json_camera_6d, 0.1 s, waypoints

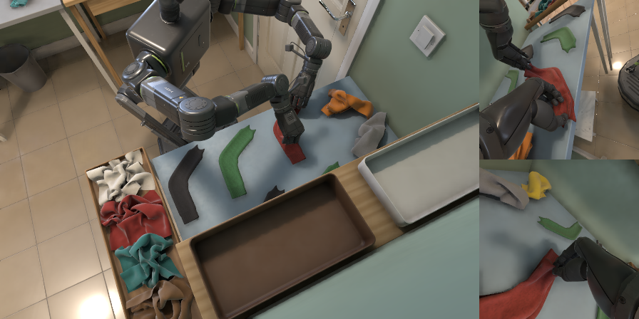R 194 -83 1092, 6 45 89, 53 74 -41, 0, tips 15 40 126, 19 53 126, 4 50 127, -13 47 122, -28 49 109. L 225 -241 1205, 2 40 92, 45 -82 34, 25, tips 15 -27 124, 21 -66 125, 4 -67 125, -12 -67 122, -27 -69 109. Base. Camera 1043, -3 -40 -92
{"right": {"position": [0.194, -0.083, 1.092], "rotation": [0.845, -0.500, 0.190, 0.531, 0.742, -0.410], "gripper": 0.000, "thumb": [0.015, 0.040, 0.126], "index": [0.019, 0.053, 0.126], "middle": [0.004, 0.050, 0.127], "ring": [-0.013, 0.047, 0.122], "little": [-0.028, 0.049, 0.109]}, "left": {"position": [0.225, -0.241, 1.205], "rotation": [-0.892, -0.406, 0.199, 0.452, -0.824, 0.343], "gripper": 0.025, "thumb": [0.015, -0.027, 0.124], "index": [0.021, -0.066, 0.125], "middle": [0.004, -0.067, 0.125], "ring": [-0.012, -0.067, 0.122], "little": [-0.027, -0.069, 0.109]}, "base": [0.000, 0.000, 0.000]}

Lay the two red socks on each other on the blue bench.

{"right": {"position": [0.194, -0.083, 1.092], "rotation": [0.845, -0.500, 0.190, 0.531, 0.742, -0.410], "gripper": 0.000, "thumb": [0.019, 0.074, 0.110], "index": [0.020, 0.034, 0.118], "middle": [0.005, 0.038, 0.121], "ring": [-0.013, 0.047, 0.122], "little": [-0.028, 0.050, 0.109]}, "left": {"position": [0.225, -0.242, 1.203], "rotation": [-0.892, -0.406, 0.199, 0.452, -0.824, 0.342], "gripper": 0.026, "thumb": [0.015, -0.024, 0.124], "index": [0.021, -0.069, 0.125], "middle": [0.004, -0.069, 0.125], "ring": [-0.013, -0.070, 0.122], "little": [-0.027, -0.072, 0.109]}, "base": [0.000, 0.000, 0.000]}
